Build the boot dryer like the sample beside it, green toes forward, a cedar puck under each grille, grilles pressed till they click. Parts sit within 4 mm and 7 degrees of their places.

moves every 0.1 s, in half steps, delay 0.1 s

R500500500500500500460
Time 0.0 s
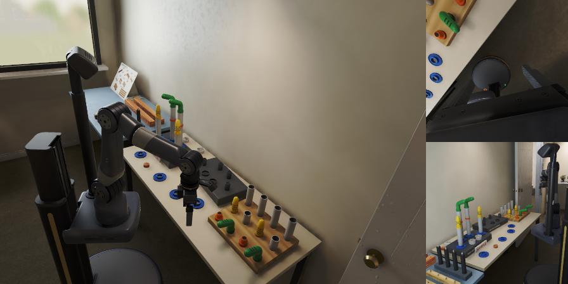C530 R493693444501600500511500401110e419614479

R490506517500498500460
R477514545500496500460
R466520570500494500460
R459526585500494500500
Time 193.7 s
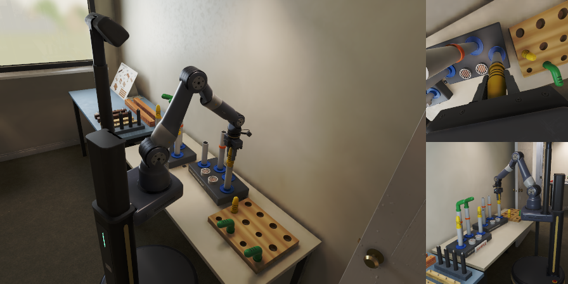C530 R541704564500600500552500414032e486589532

R498520499
R498518499
hold
hold
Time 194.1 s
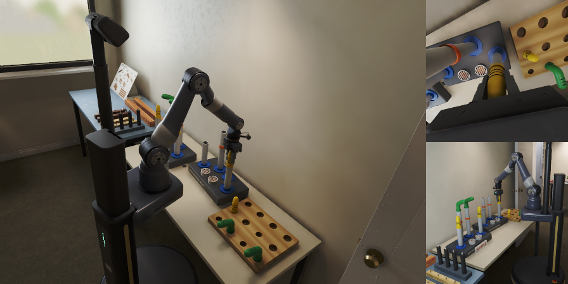C530 R541708564500600500552500414032e489591533

R500502497
hold
R498498499
hold
hold
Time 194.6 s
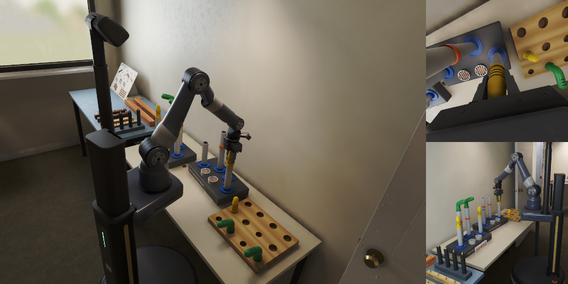C530 R541708564500600500552500414032e489591533

R500500500
R500500500500500500523
hold
hold
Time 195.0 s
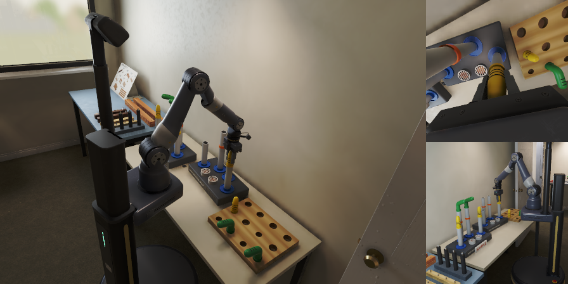C530 R541708564500600500552500414037e489591533

hold
R500496497
R500472497
R500442497
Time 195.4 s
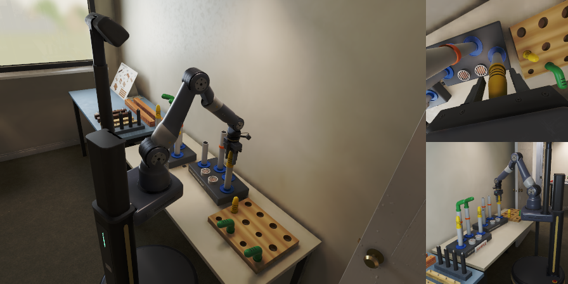C530 R541708564500600500552500414055e489591533

R500422500
R498414499
R492428482500498500500
R483450459500496500500
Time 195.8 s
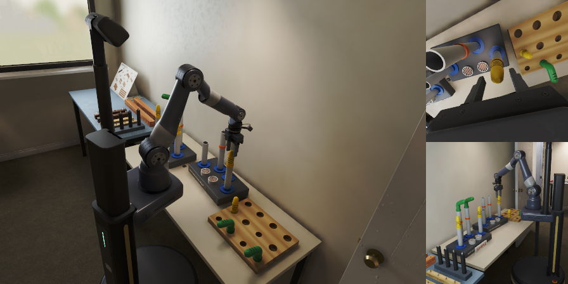C530 R541693564500600500552500414055e481586529

R476498439500496500500
R473544428500496500500
R481570425500496500500
R494578425500496500500
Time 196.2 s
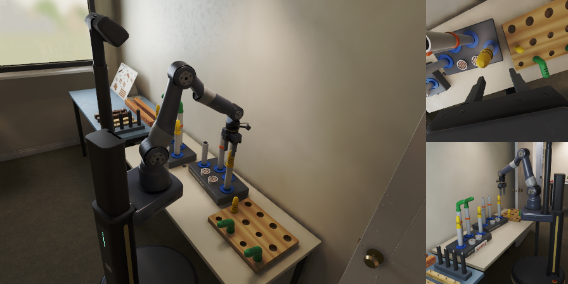C530 R536692552501600500554500416055e475583522

R515582431500496500500
R533582438500496500500
R548580446499494502500
R555580453
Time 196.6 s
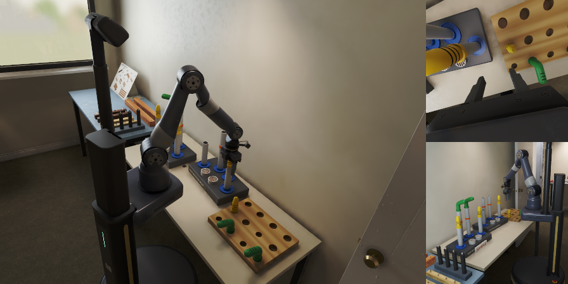C530 R539710537500600501557500418055e486587521

R551582463500496500500
R538582472500496497500
R523570483
R511556491500498500500
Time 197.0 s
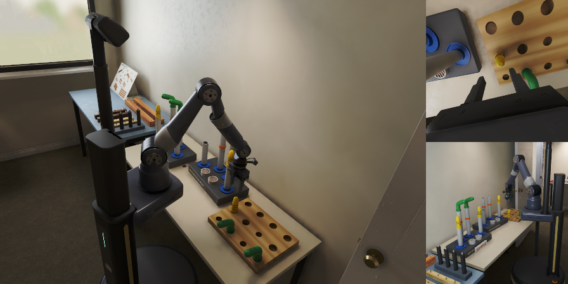C530 R549728528500600500560500420055e505598520

R503532497500498500500
R500512500
hold
hold
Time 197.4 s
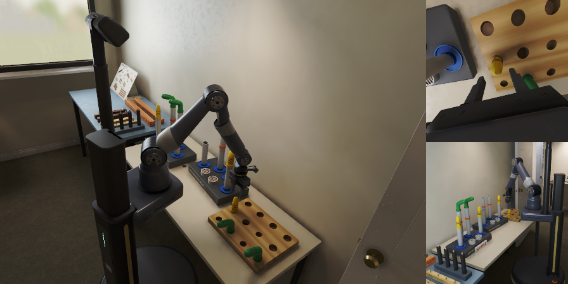C530 R551736527500600500561500420055e511604520

hold
hold
R497498500
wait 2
R500536500
R501570498
R501580498
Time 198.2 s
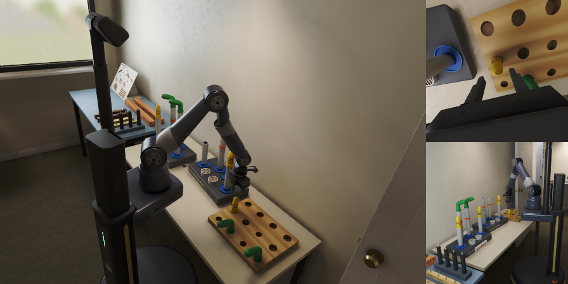C530 R551739527500600500561500420055e513606521

R498568499
R497556500
R500540500
R500520500
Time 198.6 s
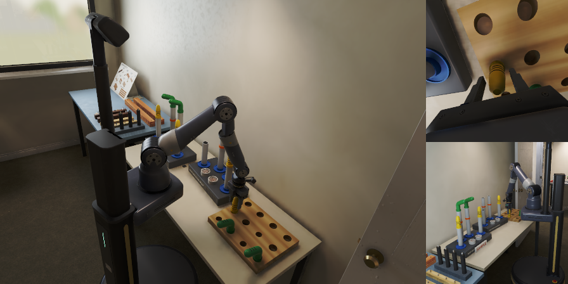C530 R551754527500600500560500420055e522617522

R498506499
hold
hold
R497498500500500500467
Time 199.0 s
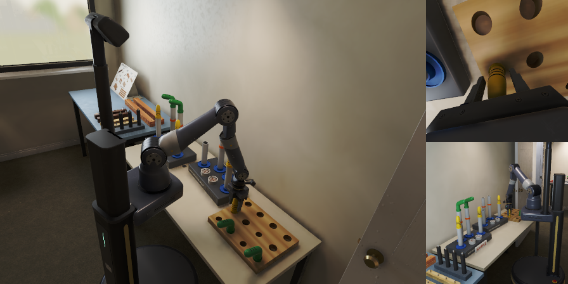C530 R551757527500600500561500420055e523619523

hold
hold
hold
hold
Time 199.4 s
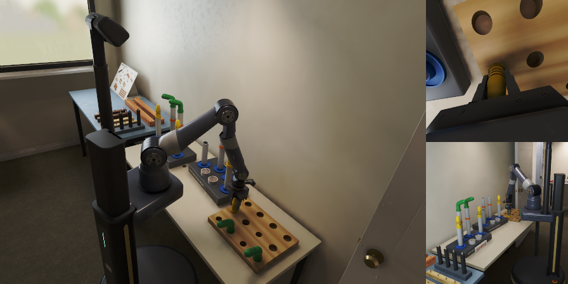C530 R551757527500600500561500420033e523619523

hold
R500494500
R500468500
R497442500
R492430503
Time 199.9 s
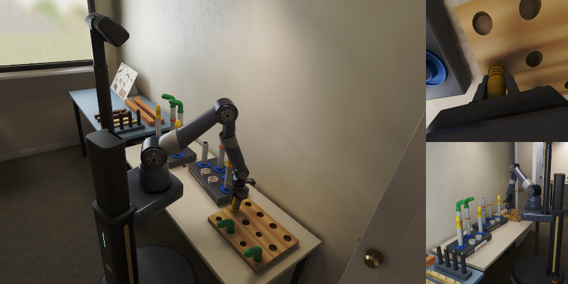C530 R551755527500600500561500420032e522617522

R481430510
R459438525500502500500
R437446538
R425452546500502500500
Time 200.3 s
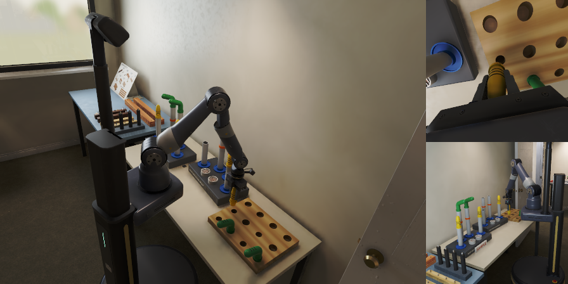C530 R547740530500600500560500420032e511605523

R422454549
R420456549500504500500
R418458551
R418460551502502501500
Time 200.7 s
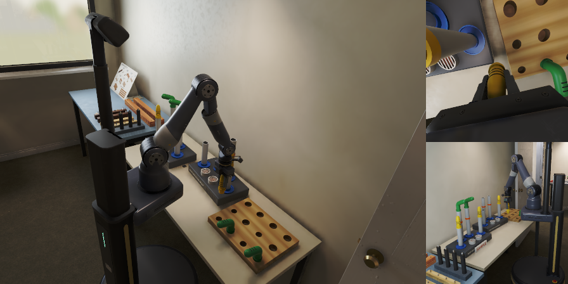C530 R532731540501600500559499419032e497594529

R423460552502502501500
R430458558
R435456565502502501500
R444454573
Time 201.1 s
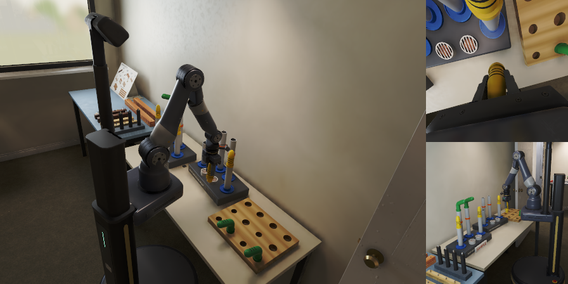C530 R513721554501600500557499418032e481587532

R456454581500502500500
R469454587500504500500
R482456590
R493456595502502501500
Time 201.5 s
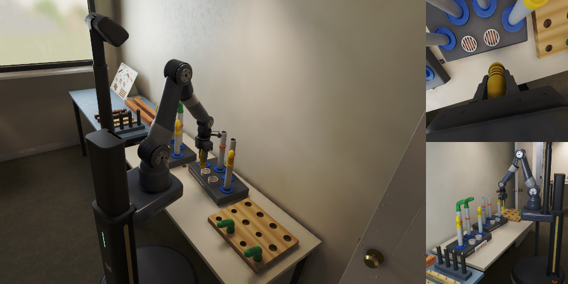C530 R503711571501600500555499417032e470584534

R500460594502502501500
R506460596502502501500
R509460596500502500500
R510460597500502500500
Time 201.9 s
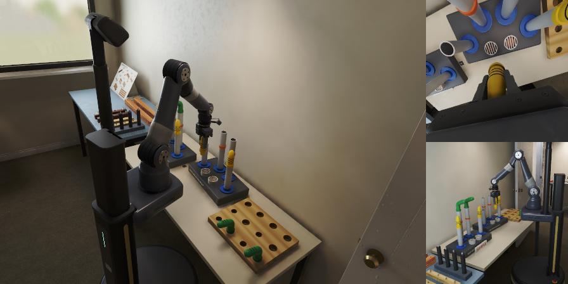C530 R502702592500600500554500416032e468586540

R510464591500502500500
R510470586502502501500
R508476579503502500500
R505490561
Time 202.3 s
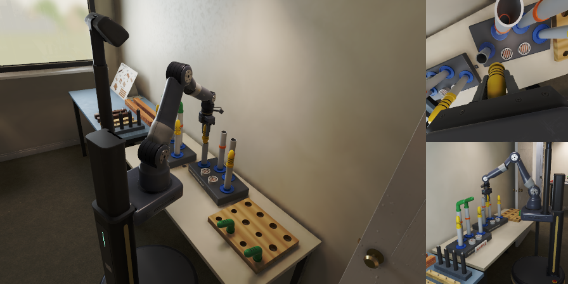C530 R504694613500600500553500415032e470591550

R504502544
R504504522500502500500
hold
R500500497
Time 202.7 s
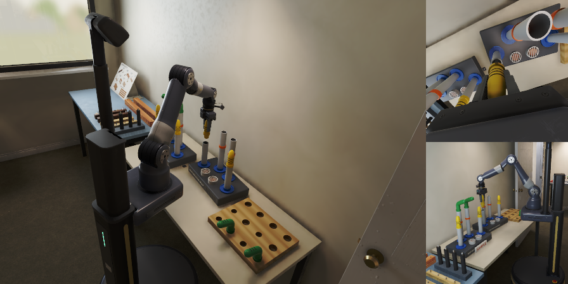C530 R506693623500600500552500414032e472595557

hold
hold
hold
R501498496
hold
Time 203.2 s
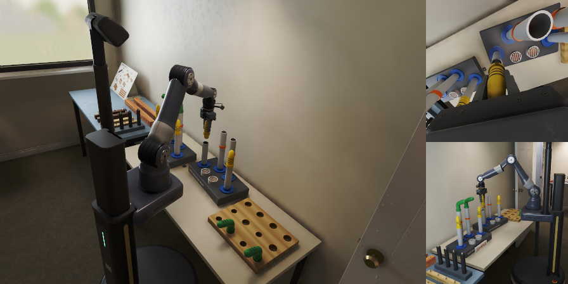C530 R506693623500600500551500414032e472595557

R501498496
hold
hold
hold
R496518499
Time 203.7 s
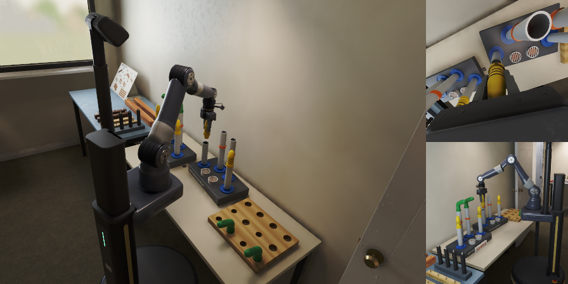C530 R506693623500600500551500414032e472595557

R491536498
R493538499
R497528497
R500524497
